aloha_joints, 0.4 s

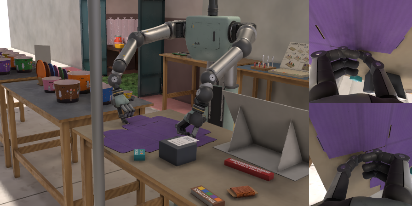R joints 84 19 -123 47 -38 34 54, 699 -158 14, 7 40 -91, 15 90 41, 0, tips 0 2 144, 23 11 108, 0 12 108, -23 11 108. L joints 83 24 -121 45 -36 20 25, 759 262 17, 31 -22 -92, 21 96 -17, 0, tips 0 -1 144, 23 -11 108, 0 -11 108, -23 -11 108. Torso joints 785. Base. Camera 2153 1114 625, -78 -58 -25, -60 80 1
[1.452, 0.424, -2.116, 0.781, -0.636, 0.356, 0.435, 0.00, 0.000, -0.001, 0.144, 0.023, -0.011, 0.108, 0.000, -0.011, 0.108, -0.023, -0.011, 0.108, 1.464, 0.333, -2.152, 0.826, -0.671, 0.595, 0.941, 0.00, 0.000, 0.002, 0.144, 0.023, 0.011, 0.108, 0.000, 0.012, 0.108, -0.023, 0.011, 0.108, 0.785, 0.000, 0.000, 0.000]

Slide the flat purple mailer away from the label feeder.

[1.496, 0.512, -2.129, 1.011, -0.613, 0.228, 0.529, 0.00, 0.000, 0.001, 0.146, 0.023, -0.011, 0.108, 0.000, -0.012, 0.108, -0.023, -0.011, 0.108, 1.477, 0.371, -2.140, 0.917, -0.674, 0.553, 0.933, 0.00, 0.000, -0.002, 0.146, 0.023, 0.011, 0.108, 0.000, 0.012, 0.108, -0.023, 0.011, 0.108, 0.784, 0.000, 0.000, 0.000]
